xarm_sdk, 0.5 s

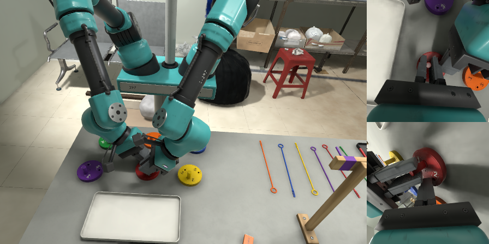R 613 -15 27, 5 67 -74, -10 -74 -67, 0. L 658 -7 37, 6 -65 -76, -100 -9 0, 10. Camera 1079 91 589, -76 0 -65, -5 100 6
right.set_servo_cartesian([613.1, -15.1, 27.1, -138.1, 1.5, -6.3])
right.set_gripper_position(0)
left.set_servo_cartesian([658.1, -7.2, 37.0, -180.0, -40.4, -85.1])
left.set_gripper_position(91)

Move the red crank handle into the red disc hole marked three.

right.set_servo_cartesian([612.3, -14.7, 9.3, -139.3, 2.7, -6.4])
right.set_gripper_position(1)
left.set_servo_cartesian([658.3, -7.3, 52.1, -180.2, -40.5, -85.1])
left.set_gripper_position(0)
